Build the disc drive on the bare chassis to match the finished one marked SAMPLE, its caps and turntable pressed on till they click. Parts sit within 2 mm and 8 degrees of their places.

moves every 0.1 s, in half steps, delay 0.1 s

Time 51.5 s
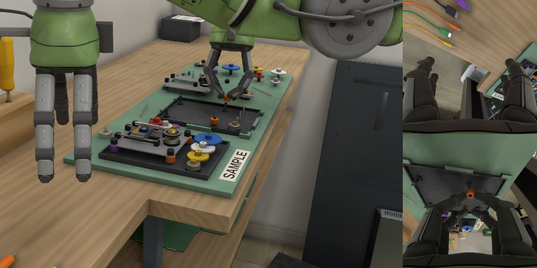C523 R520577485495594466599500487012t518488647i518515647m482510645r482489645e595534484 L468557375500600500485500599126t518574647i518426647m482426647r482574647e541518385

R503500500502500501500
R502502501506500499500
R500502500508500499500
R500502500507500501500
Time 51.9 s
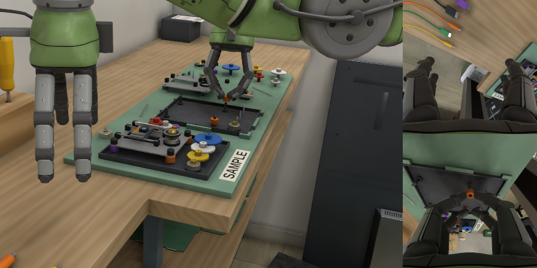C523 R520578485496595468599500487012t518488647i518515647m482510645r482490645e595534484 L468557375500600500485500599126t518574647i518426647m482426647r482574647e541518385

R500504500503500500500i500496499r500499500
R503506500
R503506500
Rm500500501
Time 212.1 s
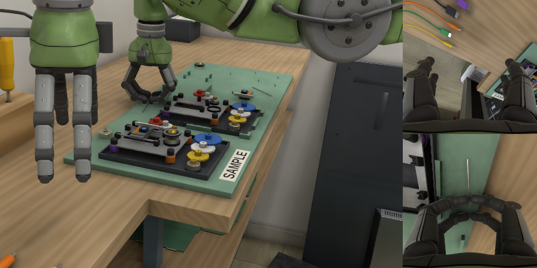C523 R479591502500600500400500510000t518493631i518507631m482507631r482493631e555536489 L468557375500600500485500599126t518574647i518426647m482426647r482574647e541519385

Rt500501499i500496498m500496498r500504498
R502498501500498500500t500503497i500494496m500494496r500506496
R502488501500494500500
R499474502500488500500t500504497i500493496m500493496r500506496
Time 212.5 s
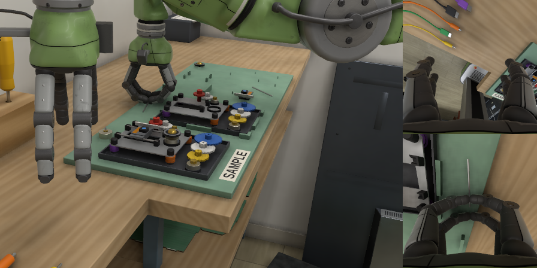C523 R479590502500600500400500508000t518493631i518506631m482506631r482494631e555536489 L468557375500600500485500599126t518574647i518426647m482426647r482574647e541519385

R497468500500476500500r500506497
R496468499500468500500
R500470497500466500500
R502472497500464500500
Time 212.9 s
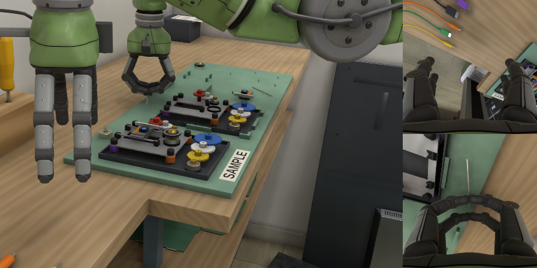C523 R478584502500600500401500489000t518493631i518506631m482506630r482494631e553534489 L468557375500600500485500599126t518574647i518426647m482426647r482574647e541519385

R508476496500464500500
R514478496500466500500
R517482495500466500500
R519486492500466500500
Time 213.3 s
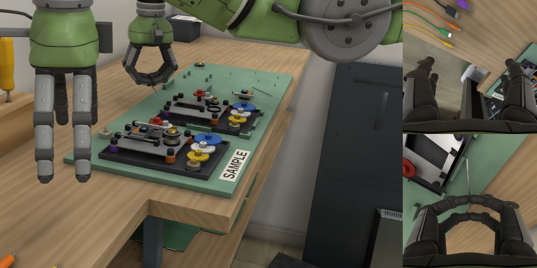C523 R480579500499600500407499463000t518493631i518506631m482506630r482494631e555534489 L468557375500600500485500599126t518574647i518426647m482426647r482574647e541519385

R520490491500464500500
R521494489500464497500
R521498489500466497500
R523498490500466500500
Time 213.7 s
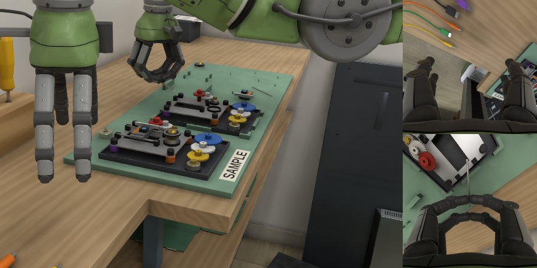C523 R483577498500600500420500440000t518493631i518506631m482506630r482494631e558535487 L468557375500600500485500599126t518574647i518426647m482426647r482574647e541519385

R524498489500466500500
R524500489500464500500
R524504489500464500500
R524506489500466500500
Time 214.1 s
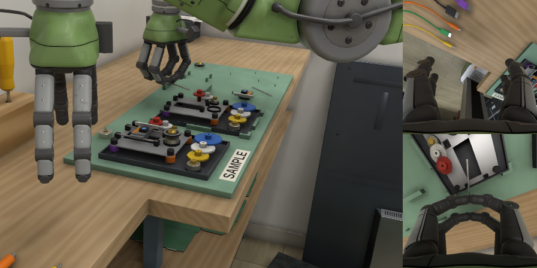C523 R488577495499600500440500420000t518493631i518506631m482506630r482494631e563538486 L468557375500600500485500599126t518574647i518426647m482426647r482574647e541519385

R524508486500466500500
R523512487501466498500
R516518490501470498500
R509520492498476499500
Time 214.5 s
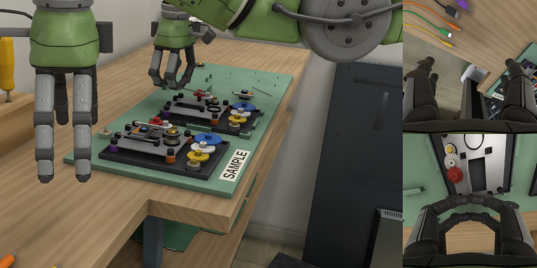C523 R493580492500600500462500408000t518493631i518506631m482506630r482494631e567540485 L468557375500600500485500599126t518574647i518426647m482426647r482574647e541519385

R507514495
R504504501500496500500
hold
hold
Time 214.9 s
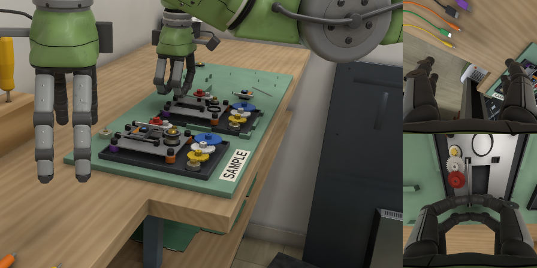C523 R493582492500600500470500405000t518493631i518506631m482506630r482494631e568540484 L468557375500600500485500599126t518574647i518426647m482426647r482574647e541519385

R503498500499504502500
R504500501500506503500
R503504502
R502504501500502500500
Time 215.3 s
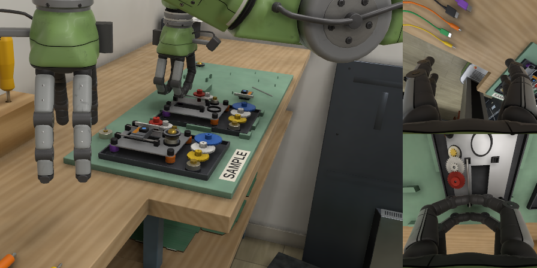C523 R494583492499600500468500405000t518493631i518506631m482506630r482494631e568541484 L468557375500600500485500599126t518574647i518426647m482426647r482574647e541519385

R502504501
R503506500
hold
R503500500
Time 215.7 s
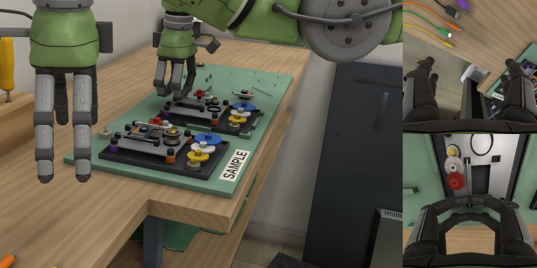C523 R494584491499600500467500406000t518493631i518506631m482506630r482494631e568541484 L468557375500600500485500599126t518574647i518426647m482426647r482574647e541519385

hold
R503500502
hold
hold
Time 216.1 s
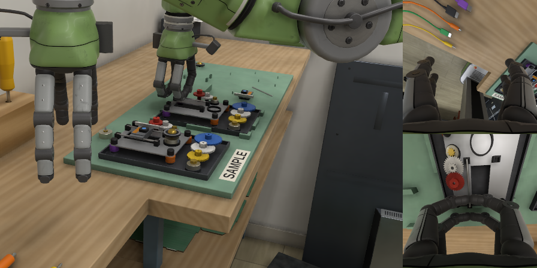C523 R494584492499600500467500406000t518493631i518506631m482506630r482494631e568541484 L468557375500600500485500599126t518574647i518426647m482426647r482574647e541519385

Rt500503499i500495497m500495498r500505498
Rt500501499i500498499m500498499r500502499
Rt500499500i500501500m500501500r500499500
Rt500498500
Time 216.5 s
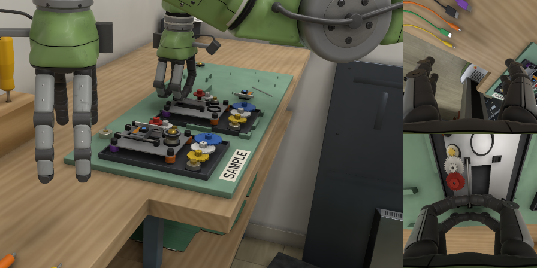C523 R494584492499600500467500406000t518493631i518506631m482506631r482493631e568541484 L468557375500600500485500599126t518574647i518426647m482426647r482574647e541519385

Rt500497500i500503500m500502500r500498500
Rt500496500i500505500m500504500r500496500
Rt500496500i500505500m500505500r500495500
hold
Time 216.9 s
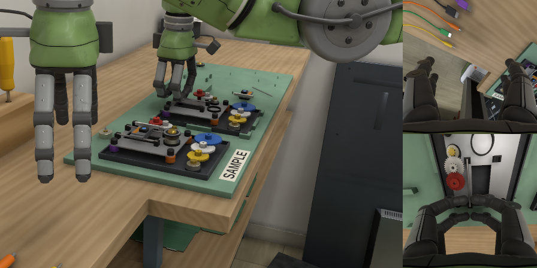C523 R494584492499600500467500406006t518489631i518511631m482510631r482490631e568541484 L468557375500600500485500599126t518574647i518426647m482426647r482574647e541519385

hold
hold
R503496500t500498500i500502500m500502500r500498500
R508478506500504500500
R516462515500510503500
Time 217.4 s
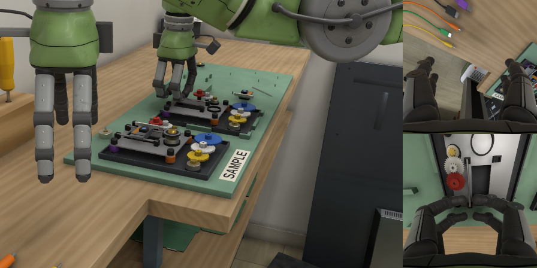C523 R494584492499600500467500406010t518487631i518513631m482513631r482487631e569541485 L468557375500600500485500599126t518574647i518426647m482426647r482574647e541519385

R538464535502516504500
R562476554502522504500
R573488566502526504500
R575496570503526502500
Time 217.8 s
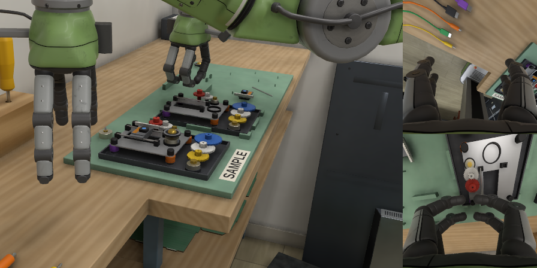C523 R503577500496600501454499411012t518486631i518514631m482514631r482486631e579543487 L468557375500600500485500599126t518574647i518426647m482426647r482574647e541519385

R577500571503526502500
R575500570503526502500
R575500570503528502500
R576502568503528502500
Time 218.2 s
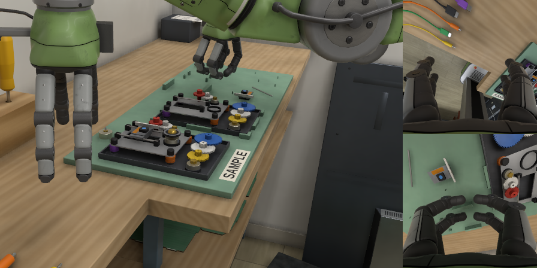C523 R520576515493600504438499422012t518486631i518514631m482514631r482486631e591545487 L468557375500600500485500599126t518574647i518426647m482426647r482574647e541519385

R576506568506526502500
R575512567506526502500
R564526558504524501500
R551538545504522501500
